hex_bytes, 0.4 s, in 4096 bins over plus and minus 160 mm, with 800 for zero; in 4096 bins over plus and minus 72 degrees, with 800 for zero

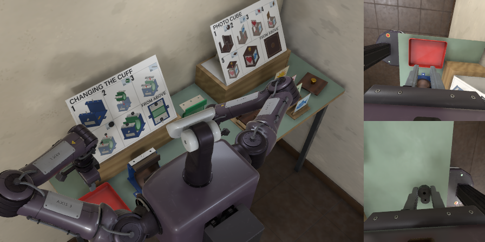R 141 1507 1024, 1 100 0, 67 -1 -75, 28. L -296 1288 774, 0 100 0, -63 0 77, 26. Base. Camera 1572, 2 77 64, 100 -2 0

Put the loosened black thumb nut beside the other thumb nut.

7F880CA247FF7F483DD1A8017FB7FE800800800C3E800800800
